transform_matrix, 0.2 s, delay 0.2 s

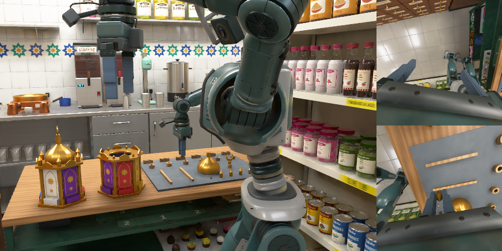R 263 -441 138, -1 0 -100, 42 -91 0, 16. L 305 359 484, 0 0 -100, 0 -100 0, 110. Base. Camera 127 1002 538, 7 -98 -19, -100 -7 -1
right matrix: 0.909 0.416 -0.008 0.263 0.416 -0.909 -0.002 -0.441 -0.008 -0.001 -1.000 0.138; gripper: 0.016
left matrix: 1.000 0.001 0.001 0.305 0.001 -1.000 0.000 0.359 0.001 0.000 -1.000 0.484; gripper: 0.110
base: 0.000 0.000 0.000

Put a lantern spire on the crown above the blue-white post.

right matrix: 0.899 0.438 -0.006 0.352 0.438 -0.899 -0.008 -0.424 -0.009 0.005 -1.000 0.178; gripper: 0.000
left matrix: 1.000 0.001 0.000 0.305 0.001 -1.000 0.000 0.359 0.000 0.000 -1.000 0.484
